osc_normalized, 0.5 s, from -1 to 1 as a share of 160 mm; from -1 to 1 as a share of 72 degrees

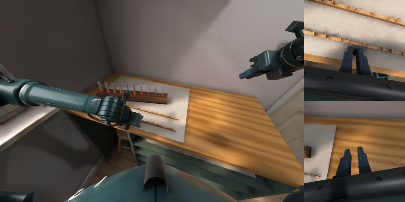R 473 -349 232, 64 0 -76, 0 -100 0, 15. L 401 90 25, 45 -15 -88, -30 -95 1, 10. Base. Head 1 42. Camera 113 2 418, 74 2 -67, 3 -100 0

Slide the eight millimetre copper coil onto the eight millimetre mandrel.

[0.000, 0.000, 0.000, 0.000, 0.000, 0.000, 0.72, 0.016, -0.012, 0.107, 0.000, 0.000, 0.004, 1.00, 0.000, 0.000, 0.000, 0.000, 0.000]
